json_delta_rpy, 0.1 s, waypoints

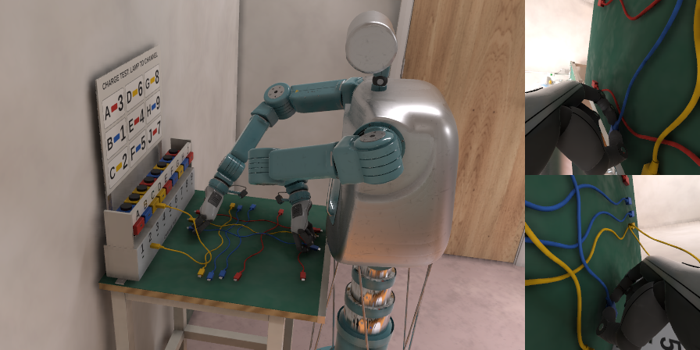R 547 -15 6, 57 7 -82, -12 99 -1, 3, tips 18 33 106, 18 59 108, 7 44 63. L 183 -6 6, -56 8 -82, -14 -99 0, 2, tips 18 -35 106, 23 -60 107, 7 -44 63. Base. Camera 154 1277 847, 13 -89 -43, -98 -17 5

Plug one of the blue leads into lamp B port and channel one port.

{"right": {"position": {"x": -0.4, "y": -0.5, "z": 16.8}, "rotation": {"roll": 0.5, "pitch": -0.1, "yaw": -0.5}, "grip": 0.00, "thumb": {"thumb_x": 0.1, "thumb_y": 7.0, "thumb_z": -4.0}, "index": {"index_x": 1.0, "index_y": -7.0, "index_z": -4.0}, "middle": {"middle_x": 0.0, "middle_y": 0.5, "middle_z": -0.3}}, "left": {"position": {"x": -0.7, "y": -0.4, "z": 16.9}, "rotation": {"roll": 0.0, "pitch": 0.3, "yaw": -0.9}, "grip": 0.00, "thumb": {"thumb_x": 0.7, "thumb_y": -5.1, "thumb_z": -3.1}, "index": {"index_x": -3.3, "index_y": 6.0, "index_z": -4.0}, "middle": {"middle_x": 0.0, "middle_y": 0.4, "middle_z": 0.2}}, "base": {"forward": -0.1, "left": 0.1, "turn_left": 0.0}}
